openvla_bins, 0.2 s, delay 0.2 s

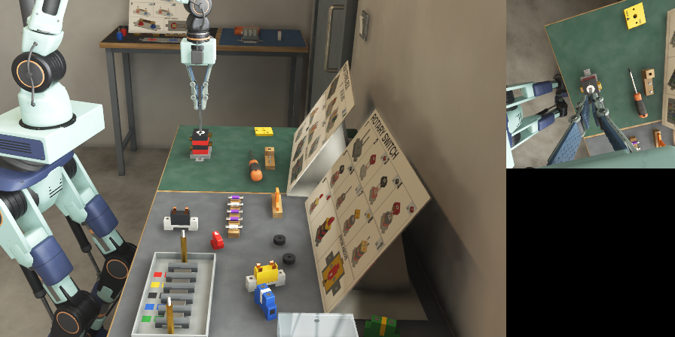R -157 -195 1522, -2 89 45, 100 2 1, 7. Base. Camera 681, 2 -89 -45

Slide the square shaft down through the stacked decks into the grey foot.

128 134 131 128 128 128 0 128 128 128
